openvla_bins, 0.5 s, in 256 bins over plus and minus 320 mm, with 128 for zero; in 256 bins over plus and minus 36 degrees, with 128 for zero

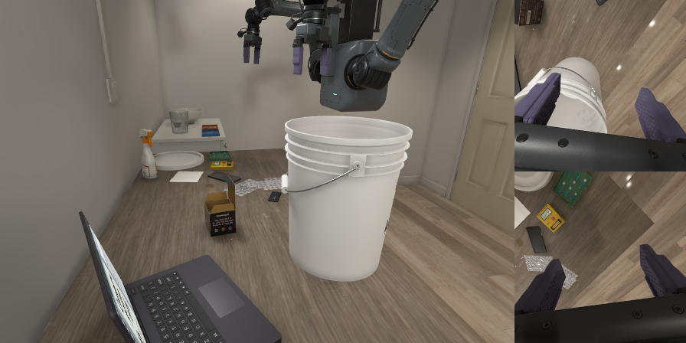R -30 -577 1554, -6 95 32, 48 -25 84, 94. L 162 -303 890, 0 94 33, 85 -17 50, 94. Base. Camera 489, 0 -94 -33

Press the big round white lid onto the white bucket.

128 128 128 128 128 128 255 128 128 128 128 128 128 255 146 78 128
